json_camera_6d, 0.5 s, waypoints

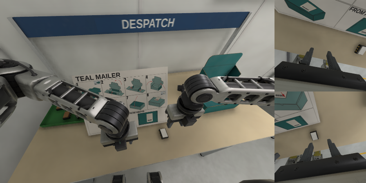R 164 138 392, 0 70 72, 99 -12 11, 48. L -55 205 368, 1 69 72, 98 -15 14, 45. Base. Head -3 46. Camera 1310, 0 -70 -72
{"right": {"position": [0.164, 0.138, 0.392], "rotation": [-0.159, -0.708, 0.688, 0.987, -0.116, 0.109], "gripper": 0.048}, "left": {"position": [-0.055, 0.205, 0.368], "rotation": [-0.204, -0.704, 0.681, 0.979, -0.152, 0.136], "gripper": 0.045}, "base": [0.000, 0.000, 0.000], "head": [-0.059, 0.799]}

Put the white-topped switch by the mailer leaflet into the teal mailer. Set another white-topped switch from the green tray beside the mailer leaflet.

{"right": {"position": [0.133, 0.176, 0.427], "rotation": [-0.185, -0.705, 0.685, 0.983, -0.135, 0.127], "gripper": 0.048}, "left": {"position": [-0.201, 0.182, 0.389], "rotation": [-0.213, -0.702, 0.680, 0.977, -0.153, 0.148], "gripper": 0.045}, "base": [0.000, 0.000, 0.000], "head": [-0.058, 0.799]}
